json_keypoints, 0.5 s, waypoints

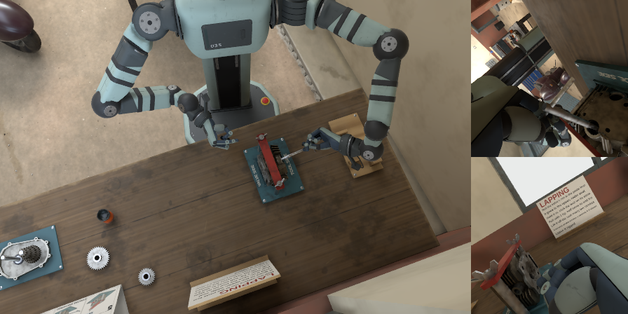R 379 -15 100, 28 94 -17, 96 -29 -1, 0, tips 17 37 67, 15 40 104, 5 37 62, -8 34 55. L 448 196 141, 19 -94 -28, 97 12 23, 0, tips 12 -52 97, 18 -35 103, 4 -24 94, -9 -37 47. Base. Camera 834 -45 1335, -31 2 -95, 13 99 -2
{"right": {"points": [345.3, -128.2, 120.4, 369.3, -12.0, 100.2, 388.5, -17.7, 99.9], "thumb": [17.4, 37.2, 67.3], "index": [14.7, 40.1, 104.2], "middle": [5.1, 36.8, 62.1], "ring": [-8.1, 34.1, 55.3]}, "left": {"points": [425.0, 309.1, 174.5, 457.2, 197.3, 143.2, 437.9, 194.9, 138.6], "thumb": [12.4, -52.2, 97.0], "index": [18.3, -35.3, 102.5], "middle": [3.5, -24.0, 94.3], "ring": [-8.6, -36.9, 46.5]}, "base": [0.0, 0.0, 0.000]}

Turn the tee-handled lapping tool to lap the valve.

{"right": {"points": [343.9, -127.7, 121.2, 368.0, -11.4, 101.0, 387.1, -17.1, 100.7], "thumb": [17.8, 37.0, 67.5], "index": [14.9, 39.5, 104.0], "middle": [5.2, 36.8, 62.0], "ring": [-8.1, 34.1, 55.2]}, "left": {"points": [405.0, 313.0, 164.0, 432.0, 198.3, 139.2, 423.6, 201.9, 121.4], "thumb": [18.4, -71.2, 82.0], "index": [14.1, -21.2, 94.0], "middle": [3.3, -23.4, 93.8], "ring": [-8.5, -36.3, 46.7]}, "base": [-0.1, 0.0, 0.000]}
